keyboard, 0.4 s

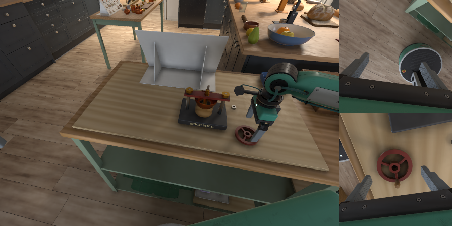R 308 453 367, 0 100 0, 19 0 98, 106. L -490 335 206, 0 100 0, 98 0 21, 110. Base. Camera 526, 0 72 69, 100 0 0

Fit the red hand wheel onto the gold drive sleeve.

R> f2
